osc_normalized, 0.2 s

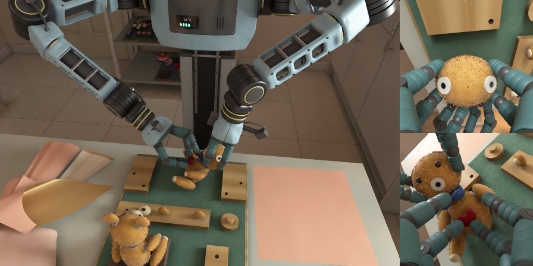R 443 -2 105, 22 78 -59, 73 -53 -43, 34, tips 18 -25 131, 19 25 131, -19 12 129, -19 -11 129. L 445 72 122, 0 -26 -97, 100 -9 3, 47, tips 20 31 130, 19 -32 130, -19 -33 131, -19 32 131. Base. Camera 991 93 676, -75 -9 -66, -11 99 0

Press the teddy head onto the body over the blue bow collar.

[0.002, 0.030, -0.030, 0.000, 0.000, 0.000, 0.39, 0.000, 0.000, 0.000, 0.000, 0.000, 0.000, 0.000, 0.000, 0.000, 0.000, 0.000, 0.000, -0.002, -0.001, 0.001, 0.000, 0.000, 0.000, 0.43, 0.000, 0.000, 0.000, 0.000, 0.000, 0.000, 0.000, 0.000, 0.000, 0.000, 0.000, 0.000, 0.000, 0.000, 0.000]
